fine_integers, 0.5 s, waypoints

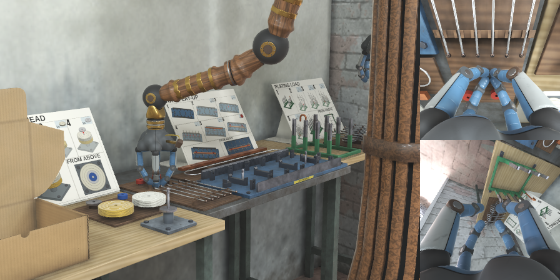R 501 -376 1129, 31 -10 -95, 93 -19 32, 44, tips 0 -32 179, 31 0 178, 0 31 178, -31 0 178. L 511 562 826, 0 0 -100, -89 45 0, 9, tips 0 14 179, 15 0 179, 0 -15 179, -14 0 179. Base. Camera -1326 1398 1353, 85 -48 -19, -49 -87 0
50112,-37631,112855,22169,17950,2579,4360,0,-3203,17908,3118,2,17848,2,3117,17847,-3117,3,17847,51109,56153,82638,-16481,26736,44,907,0,1382,17907,1531,-35,17895,31,-1486,17900,-1407,32,17907,0,0,0

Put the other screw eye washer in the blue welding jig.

50118,-37639,112850,22172,17952,2577,4353,0,-3272,17819,3150,2,17861,2,3151,17861,-3148,3,17860,51099,56017,82528,-16469,26748,11,0,0,454,17750,415,-35,17665,33,-384,17661,-325,24,17680,-7,-1,-2
